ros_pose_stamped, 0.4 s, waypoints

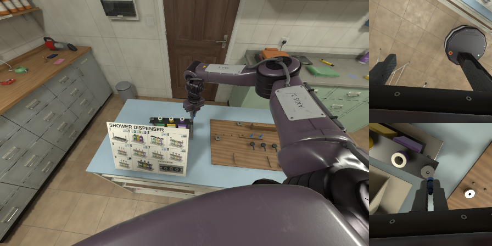R 584 -219 194, 0 -1 -100, 18 -98 1, 8. L 326 484 457, 0 0 -100, 0 -100 0, 110. Base. Head -17 52. Camera 127 -21 753, 59 -19 -79, -30 -95 0
right_pose: {position: {x: 0.5843, y: -0.2189, z: 0.1942}, orientation: {x: 0.996, y: 0.092, z: -0.001, w: 0.003}}
right_gripper: {position: 0.0076}
left_pose: {position: {x: 0.3258, y: 0.4839, z: 0.4571}, orientation: {x: 1.000, y: 0.000, z: -0.001, w: 0.000}}
left_gripper: {position: 0.1100}
base: {forward: 0.0000, left: 0.0000, turn_left: 0.000}
head: {pan: -0.304, tilt: 0.906}

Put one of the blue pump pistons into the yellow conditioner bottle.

right_pose: {position: {x: 0.6236, y: -0.1257, z: 0.1963}, orientation: {x: 0.996, y: 0.092, z: 0.000, w: 0.002}}
right_gripper: {position: 0.0000}
left_pose: {position: {x: 0.3260, y: 0.4846, z: 0.4570}, orientation: {x: 1.000, y: 0.000, z: -0.001, w: 0.001}}
base: {forward: -0.0001, left: 0.0000, turn_left: 0.000}
head: {pan: -0.301, tilt: 0.906}
